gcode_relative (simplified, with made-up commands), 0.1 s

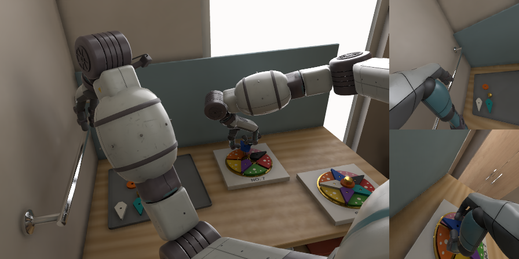R 629 -461 63, -2 -3 -100, -62 -79 4, 16, tips 24 32 134, 26 82 136, 9 54 87. L 723 70 361, 0 0 -100, -100 0 0, 119, tips 21 14 152, 30 -130 154, 6 -130 154. Base. Camera 104 377 723, 60 -63 -50, -74 -67 -5

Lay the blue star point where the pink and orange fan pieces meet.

T1 G91 G1 X0.0 Y0.0 Z0.0 A-0.1 B0.2 C-0.1 S13.8
